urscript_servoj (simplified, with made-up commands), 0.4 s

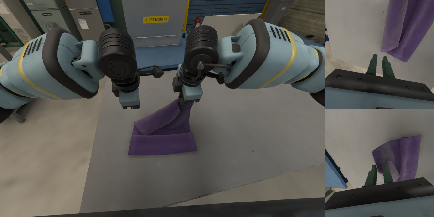R joints 125 30 -85 109 -100 91 -17, 518 -94 176, 30 2 -95, -95 -10 -30, 17. L joints 119 26 -78 110 76 -100 -4, 503 78 177, 30 3 -95, -95 -8 -30, 16. Torso joints 377. Base. Head -3 48. Camera 203 -4 477, 67 -3 -74, -5 -100 0
right: servoj([2.1815, 0.5261, -1.4884, 1.9037, -1.7393, 1.5875, -0.3025])
right: rq_move(216)
left: servoj([2.0828, 0.4468, -1.3676, 1.9164, 1.3310, -1.7530, -0.0699])
left: rq_move(219)
set_torso([0.377])
set_base([0.000, 0.000, 0.0000])
set_head([-0.0520, 0.8397])

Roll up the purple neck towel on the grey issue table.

set_base([0.002, -0.001, 0.0020])
